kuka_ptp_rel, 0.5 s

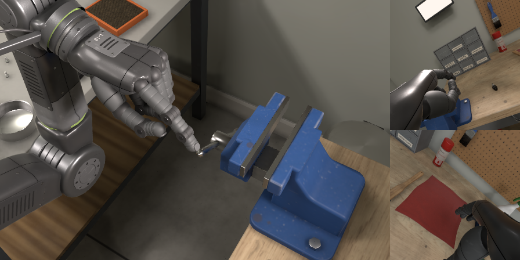R joints 133 15 -80 93 -93 99 -102, 469 16 1118, 0 0 -100, 100 0 0, 96, tips 15 -12 123, 21 106 124, 4 106 125, -13 107 122, -28 104 102. L joints 17 59 83 118 86 -113 7, 268 526 1085, 51 -11 -85, -86 -13 -49, 0, tips 33 -78 95, 29 -110 121, 5 -40 64, -10 -37 59, -22 -37 55. Torso joints 176. Camera 476 281 1518, -32 51 -80, 85 52 0

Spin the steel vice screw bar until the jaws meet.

R: PTP_REL {A1 0.10, A2 -0.03, A3 0.05, A4 -0.12, A5 0.04, A6 0.05, A7 -0.09}
L: PTP_REL {A1 -8.67, A2 -22.11, A3 15.52, A4 -5.18, A5 6.52, A6 14.97, A7 -21.69}
